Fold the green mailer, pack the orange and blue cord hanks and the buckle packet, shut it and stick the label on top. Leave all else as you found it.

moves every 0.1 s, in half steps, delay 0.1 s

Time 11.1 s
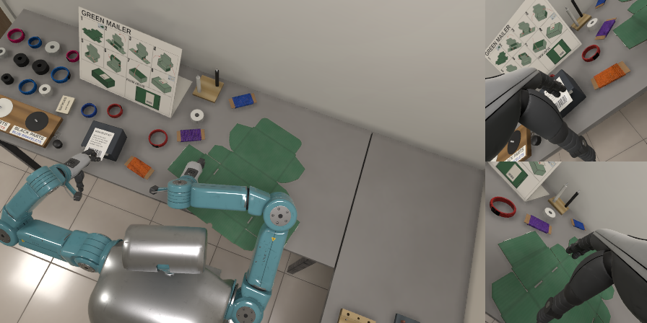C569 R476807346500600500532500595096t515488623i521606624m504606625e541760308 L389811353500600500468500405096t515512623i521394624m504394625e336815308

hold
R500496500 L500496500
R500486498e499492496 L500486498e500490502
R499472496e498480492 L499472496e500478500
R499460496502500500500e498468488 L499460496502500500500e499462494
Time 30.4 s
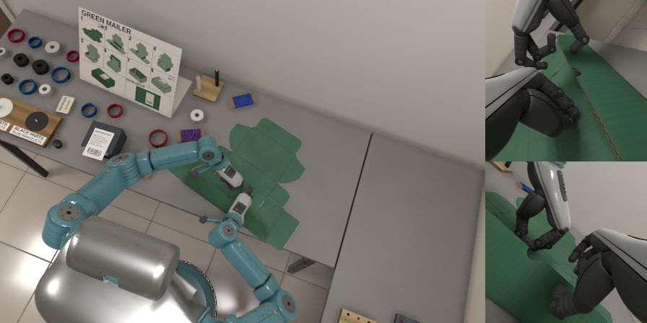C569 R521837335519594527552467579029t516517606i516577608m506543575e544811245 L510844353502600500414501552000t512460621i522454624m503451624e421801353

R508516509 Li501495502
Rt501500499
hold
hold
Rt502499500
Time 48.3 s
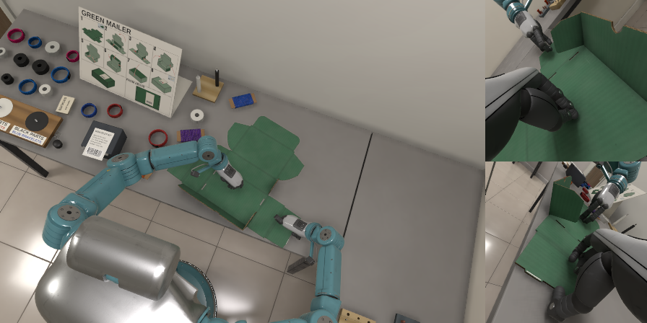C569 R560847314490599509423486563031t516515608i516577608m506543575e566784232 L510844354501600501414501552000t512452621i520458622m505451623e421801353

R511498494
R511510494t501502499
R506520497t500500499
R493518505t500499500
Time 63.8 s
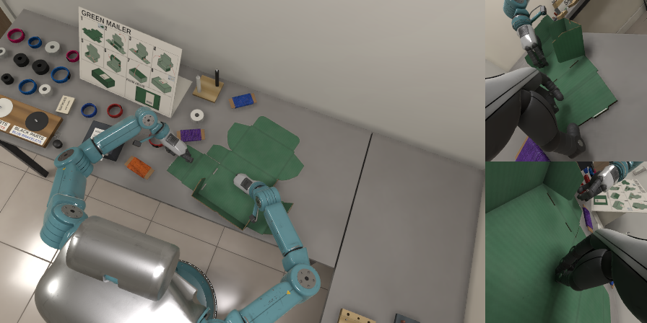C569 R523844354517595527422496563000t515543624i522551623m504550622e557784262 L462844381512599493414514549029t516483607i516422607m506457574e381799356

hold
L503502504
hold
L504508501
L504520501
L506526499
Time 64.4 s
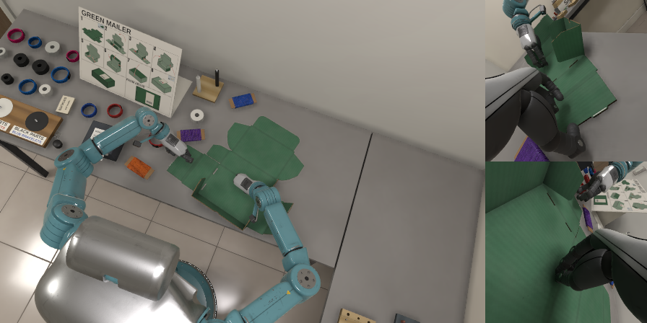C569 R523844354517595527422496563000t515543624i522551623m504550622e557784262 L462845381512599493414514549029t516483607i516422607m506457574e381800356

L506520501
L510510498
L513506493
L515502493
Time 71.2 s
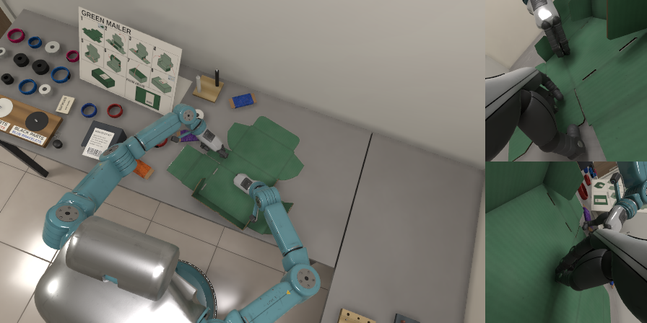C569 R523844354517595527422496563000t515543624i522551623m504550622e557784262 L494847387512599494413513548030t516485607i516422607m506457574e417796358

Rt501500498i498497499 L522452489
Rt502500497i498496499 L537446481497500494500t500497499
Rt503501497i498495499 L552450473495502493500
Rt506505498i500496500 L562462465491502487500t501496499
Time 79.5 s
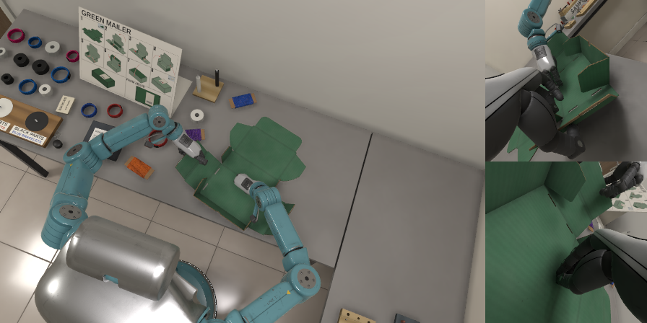C569 R524844354518595527422496563000t513541623i519550622m504551622e557784262 L477827372515599492415517549030t516484607i516422607m506457574e389797359

L558466462488500480500
L556472464486500478500
L556482464485500476500
L556490464485500474500
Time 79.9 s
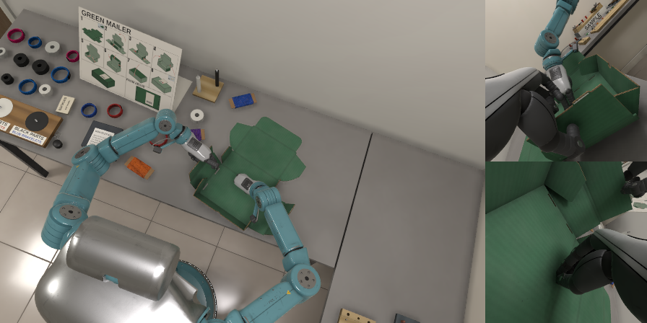C569 R524844354517595527422496563000t513541623i519550622m504551622e557784262 L489819363529594483418533547030t516484607i516422607m506457574e394800358

L553498467485500474500
L549506470487500476500
L546516473488500480500t500499499
L539520478491498483500m500501498
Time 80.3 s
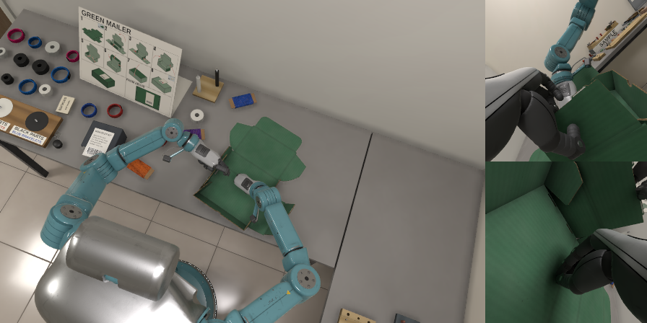C569 R524844354518595527422496563000t513541623i519550622m504551622e557784262 L500817355544586475426551543031t516485607i516422607m506455576e400806354

L524516487494498489500
L508504498
L488496511501500504500e488488513
L470490524506500511500
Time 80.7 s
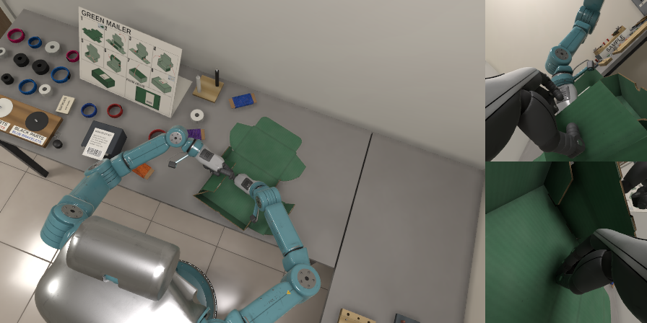C569 R524844354517595527422496563000t513542623i519550622m504551622e557784262 L504819353550582472429557541028t516483606i516422607m506456574e402809350

L450482538510500518500
L436478549513502524500
L439478553513502524500t500501500m500500501
L453480550511500524500
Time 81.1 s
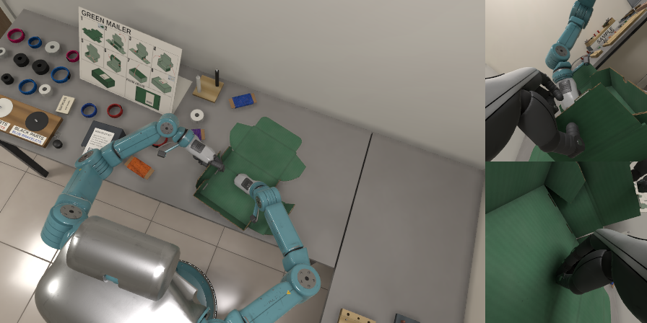C569 R524844354517595527422496563000t513541623i519550622m504551622e557784262 L492815361538590479422543545028t516483606i516422607m506456574e396803356

L483490546507500525500
L513498546505502526500
L543504553503502528500
L561506559502502532500
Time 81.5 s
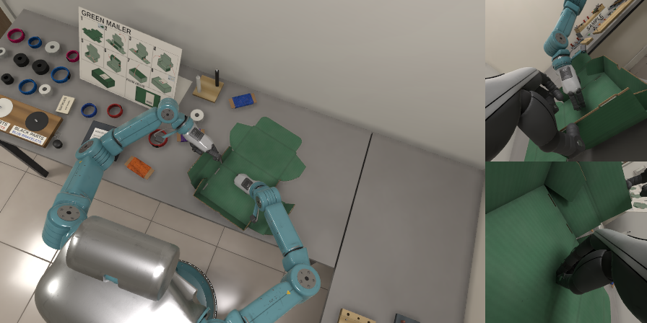C569 R524844354518595527422496563000t513541623i519550622m504551622e557784262 L490813371521596483416527548029t516483607i516422607m506457575e399795362

L566508558502502532500
L559510550504502530500
L544528536505502524500
L531548522505500517500
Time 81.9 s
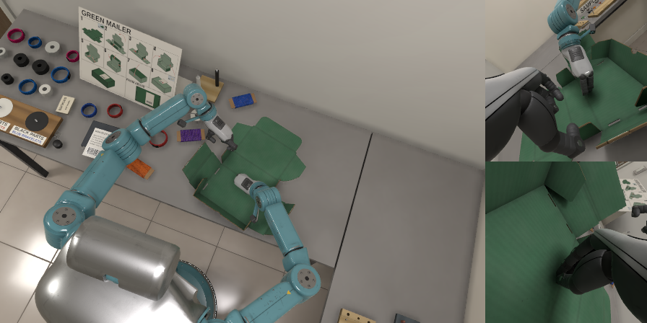C569 R524844354517595527422496563000t513542623i519550622m504551622e557784262 L501815381499599484413507549029t516483607i516422607m506457575e423781364

L519556513504500511500
L511550506505500507500
L507530503
L503514504
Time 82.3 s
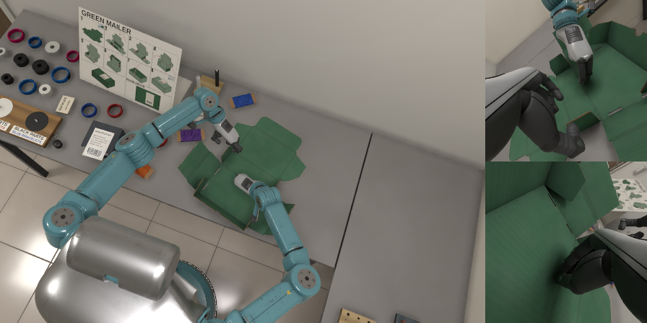C569 R524844354517595527422496563000t513541623i519550622m504551622e557784262 L504825383491599488413499550029t516483607i516422607m506457575e434777361

hold
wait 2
Lt500501501i500499502
Lt501505508i500494510m500499511
Lt503513515i502483516m499490531
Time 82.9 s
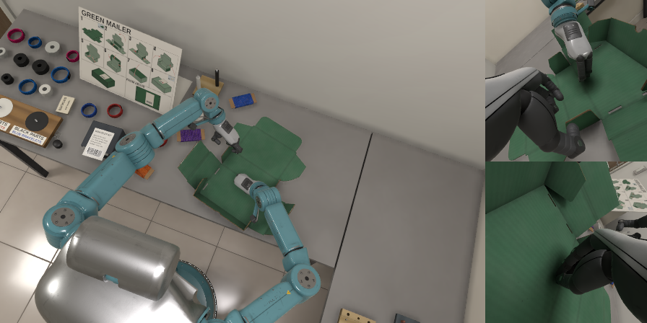C569 R524844354517595527422496563000t513541623i519550622m504551622e557784262 L504825383492599488413499550030t516484607i516421609m506457575e434778360

Lt499522515i504478514m498461547
Lt498522509i504483507m498441538
Lt499515503i504493502m499455520
Lt499506499i502496499m500474502
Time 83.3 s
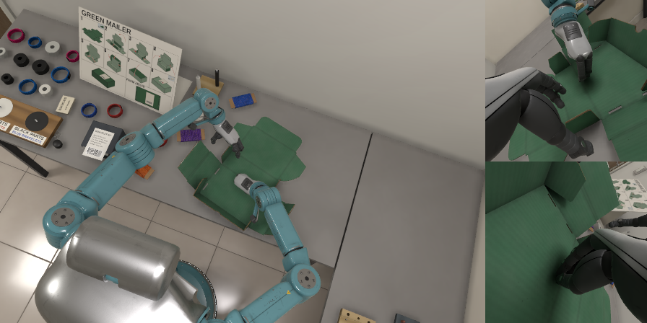C569 R524844354517595527422496563000t513541623i519550622m504551622e557784262 L504825383492599488413499550087t516507624i519397625m504413625e434778360

Lt500503499m500488499
hold
hold
hold
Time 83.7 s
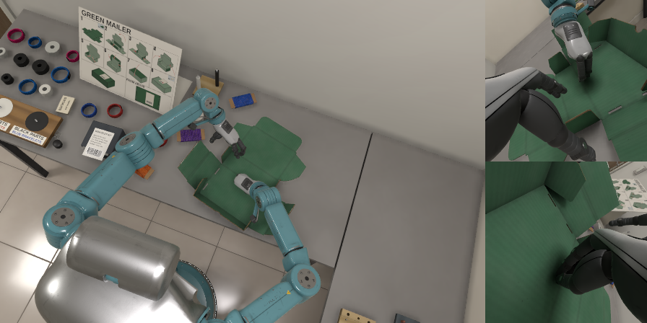C569 R524844354517595527422496563000t513541623i519550622m504551622e557784262 L504825383492599488413499550096t515512623i521398626m504394625e434778360

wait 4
L504518501t500491502i500501500m500504500
L506534499t500485502i500507500m500510500
L508542498t500484501i500508499m500512500
L508538498t500488500i501506499m500512500
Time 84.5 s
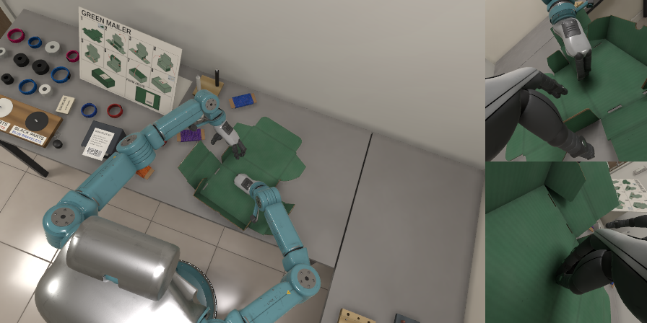C569 R524844354517595527422496563000t513542623i519550622m504551622e557784262 L504828383492599488413499550090t516505624i521402627m504398625e435779359

L506524501t499492499i501507499m500512500
Li500504500m500505500
L501504504t500497500i500505500m500505500
Lt500498500i500501500m500501500
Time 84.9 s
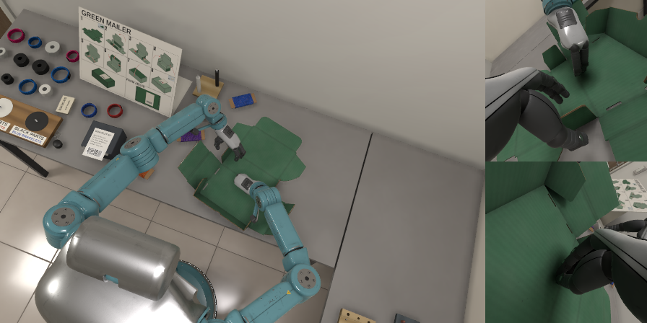C569 R524844354517595527422496563000t513541623i519550622m504551622e557784262 L505833383492599488413499550065t515492624i521411625m504412625e438779358

Lt500493500i500503500m500502500
Lt500484500i500515500m500514500
Lt499478501i502510502m499511503
Lt501473498i501521497m500520495
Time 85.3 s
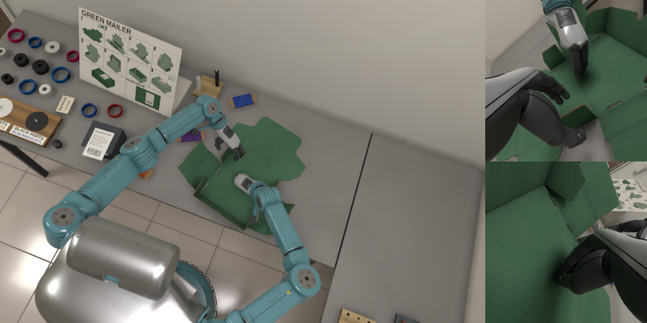C569 R524844354517595527422496563000t513541623i519550622m504551622e557784262 L505833383492599488413499550053t515485624i521417626m504416625e437779358

Lt503473495i500520495m501519493
Lt504476494i499520495m501519493
Li499519492m501516492
Lt502486495i498518491m501516491
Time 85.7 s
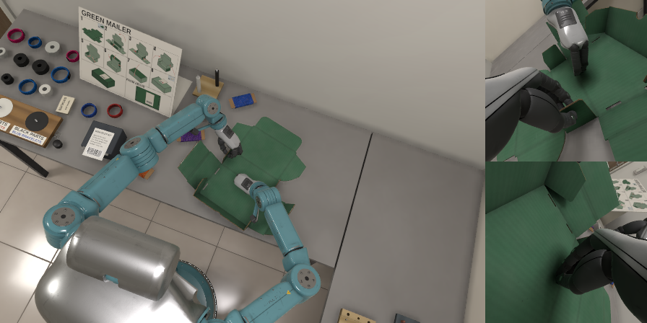C569 R524844354517595527422496563000t513541623i519550622m504551622e557784262 L505833383492599488413499550000t517455622i522441622m504439620e437779358

Lt503478489i498518491m501516489
L502502502t505469483i498517490m500516489
Li500517490
Lt506468482
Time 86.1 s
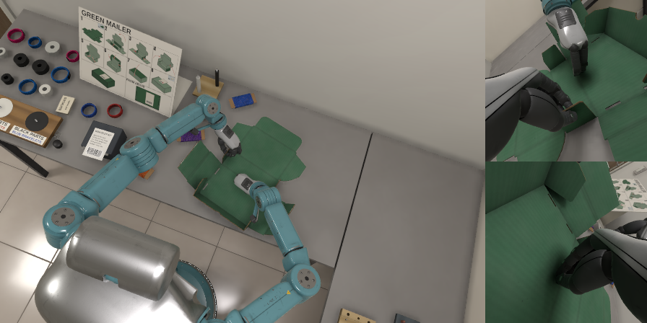C569 R524844354517595527422496563000t513541623i519550622m504551622e557784262 L505833383491599488413499550000t516458623i522446620m502444619e437779358

hold
hold
L502502500506500497500
L497498494511500492500
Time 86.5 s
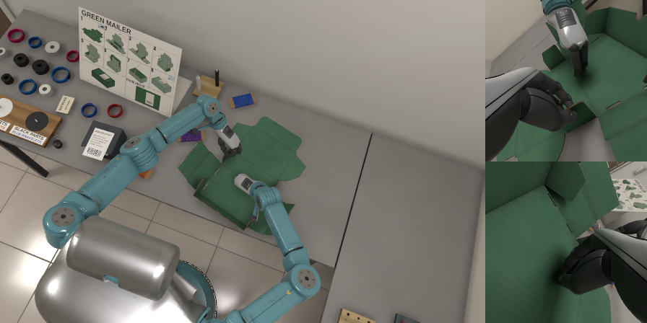C569 R524844354517595527422496563000t513541623i519550622m504551622e557784262 L505833383491599488413498550000t516457623i522446620m503444619e437779358

L492496489514498489500
L491496485518498486500e426536517
L491496483518500486500
L490496482518500486500
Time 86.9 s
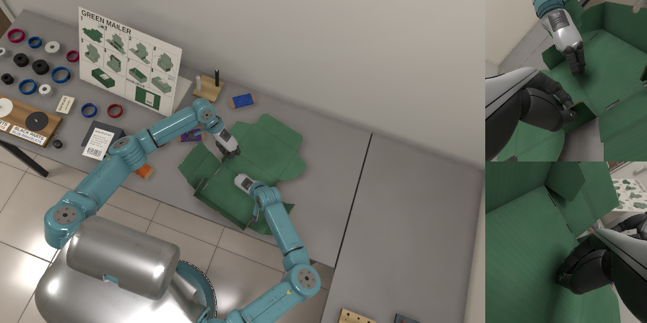C569 R524844354517595527422496563000t513542623i519550622m504551622e557784262 L504832381498600499413499550000t516457623i522446620m503444619e425787361

L490498482518500486500
L490498482518500486500
L490500482518500486500
L490500482518500486500
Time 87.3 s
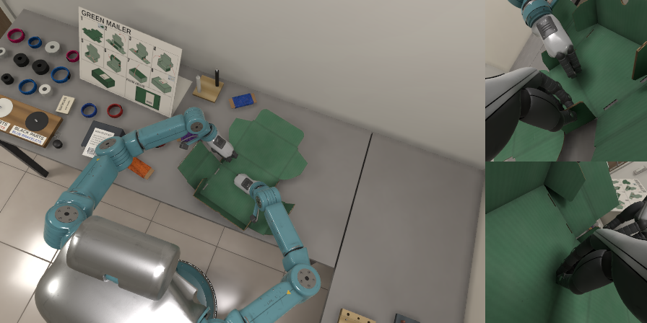C569 R524844354517595527422496563000t513541623i519550622m504551622e557784262 L502831378508599513413500550000t516457623i522446620m503444618e413792362

L490502480518500486500
L490504480518500486500
L489506478518500486500
L487508476516500487500
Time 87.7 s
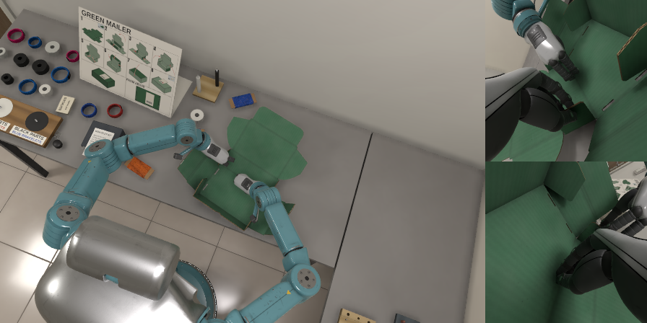C569 R524844354517595527422496563000t513541623i519550622m504551622e557784262 L500831375518595527413502550000t516457623i522446620m503444618e404795361

L481518465511500492500
L477526458
L478538460498502500500
L482544471
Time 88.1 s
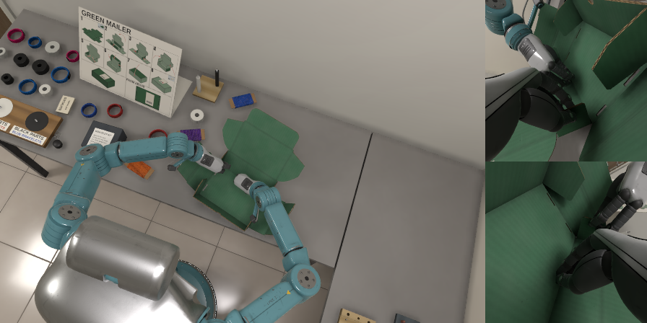C569 R524844354517595527422496563000t514541623i519550623m504551622e557784262 L497833369524590536413503550000t514458623i522446620m503445617e396799359

L489546484
R501524496 L495542495
R501508494 L499534504
R498484492t506508498i503499500 L500526508498498502500
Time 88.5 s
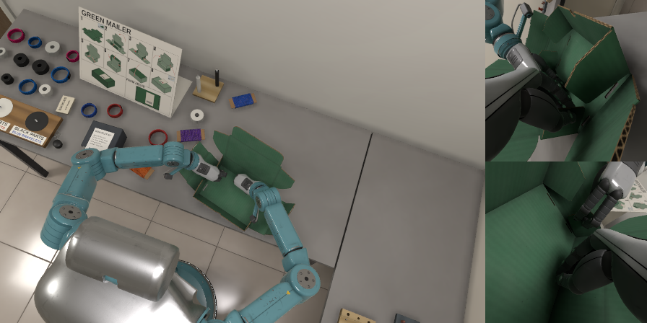C569 R524844354518595527422496563000t514541623i519550623m504550622e557784262 L494838364525590535414504551000t513458623i522446620m504446615e392802356

R489452484i502496499 L500520510504498499500
R481420477t503507498i502495499 L499516504509498496500
R468414461i499496499 L496516501515498493500
R458420453t502506497e524458479 L498516500518498490500
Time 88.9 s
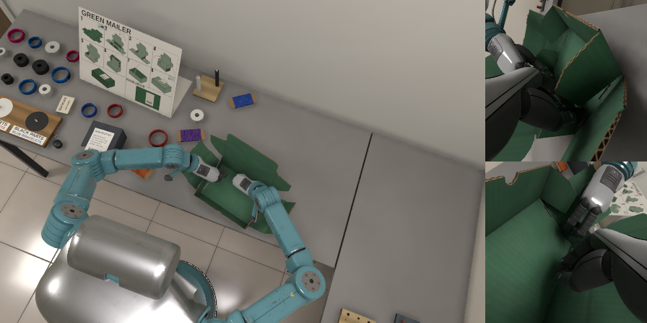C569 R521835351517595526422497563000t517543623i522553624m504550622e560780259 L494839364527588539414504550000t514458623i522446620m504446616e391803355

R451432448i498497498 L498514500520498490500
R446446445498498498500i499497498 L498512500522498489500
R436470443500498498500 L498512500522498489500
R426492443500496498500t503506498 L498512500522496489500
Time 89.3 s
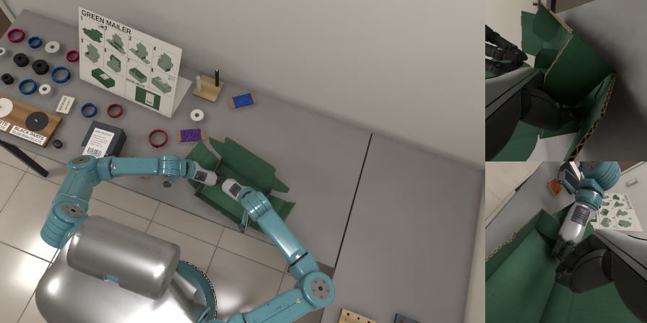C569 R511820340518595526422498562000t516543623i521553624m504550622e564773256 L494840364533579552413503550000t514458623i522446620m504446616e387807352

R419510441500496498500 L500512500520492496500
R419516442502496498500 L504508501517488503500
R432524452 L504508501512484510500
R447532468502498500500 L504508501511482514500
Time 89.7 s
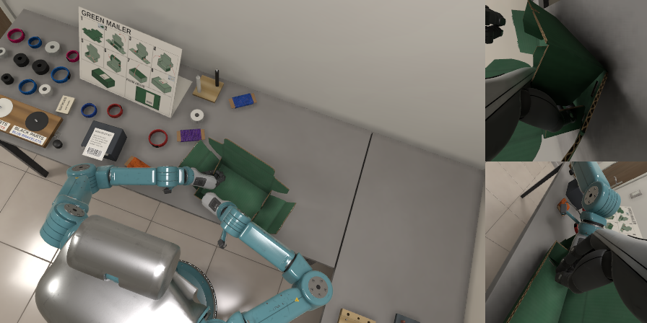C569 R495820328519594527420499561000t516543623i521553624m504550622e562777257 L494841364533569564411500546000t514458623i522447620m504446617e387811346

R463554487 L504508501509480517500
R478572502 L504506501507480517500
R488570511 L505508503507482515500
R494554509e486522503 L505508503507486513500
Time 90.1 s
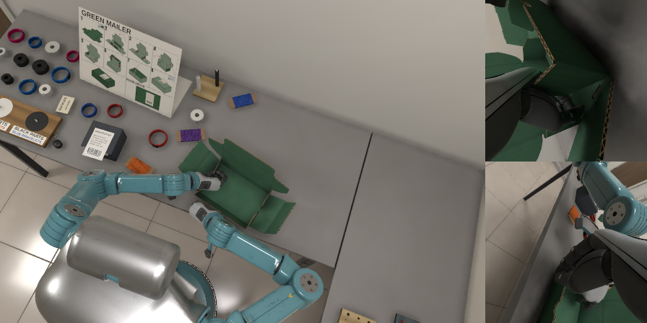C569 R487830324519594528420498560000t516543623i521553624m504550622e558786258 L494840364517567572407488534000t515458623i522447619m504446617e394815343

R497530507e493508504
hold
R500502500
hold
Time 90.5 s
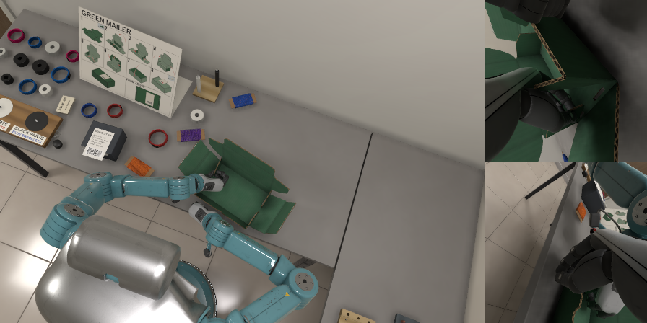C569 R486838326519594529420498560000t516543623i521553624m504550622e556789258 L495841364510566574406483528000t515458623i522447619m504446617e398816342

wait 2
L499504504
R502500502 L499500504
R508494511 L499498504
R514486522 L499496504
R518482529500498498500 L500496502
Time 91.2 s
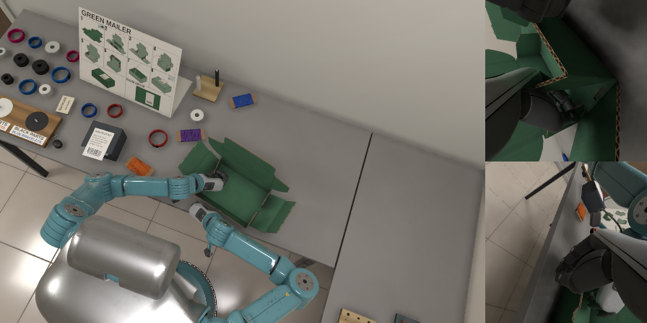C569 R486837326519594528420498560000t516543623i521553624m504550622e557788258 L494840364509566574406482528000t515458623i522447619m504446617e398816342

R518480529
R517484525
R514490520m501500499
R511496516
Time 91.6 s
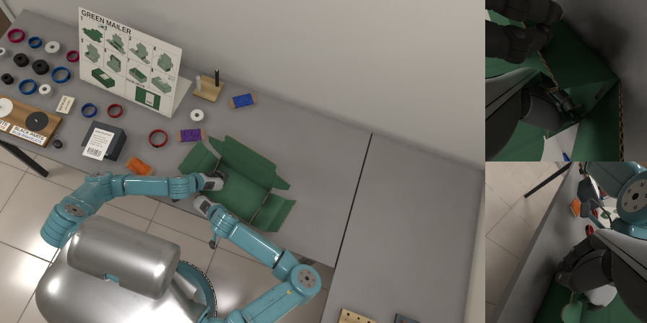C569 R490834332520594528419499559000t516543623i521553624m504550622e557784261 L494840364509566574406482528000t515459623i522447619m504447616e399816342

R507498513
R504498509
Rm499500501
R497502496
